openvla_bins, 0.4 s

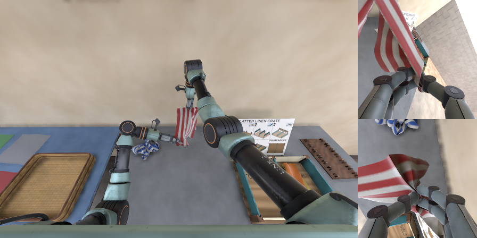R 62 -72 711, 0 67 74, 22 -72 65, 0, tips 0 -6 143, 12 7 145, -12 7 145. L -11 107 599, 94 25 23, 26 -8 -96, 0, tips 0 6 145, 12 -5 147, -12 -4 146. Base. Head 0 48. Camera 887, 0 -67 -74

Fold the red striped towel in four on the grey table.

129 142 143 128 128 128 0 128 128 128 128 128 128 128 128 128 128 142 144 128 128 128 0 128 128 128 128 128 128 128 128 128 128 128 128 128 128
